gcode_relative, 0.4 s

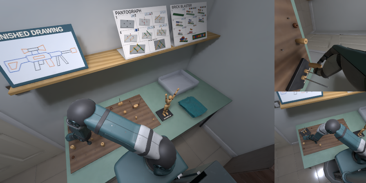R 514 422 137, 70 -3 -71, 4 100 0, 7, tips 15 30 124, 16 60 125, 7 44 65. Base. Head -28 47. Camera 11 136 947, 61 -32 -73, -46 -89 0

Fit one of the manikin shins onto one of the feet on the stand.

G91 G1 X68.1 Y13.2 Z61.5 A-0.1 B0.0 C-3.4 S0.0
M100 (middle) 0.0 0.1 -1.7
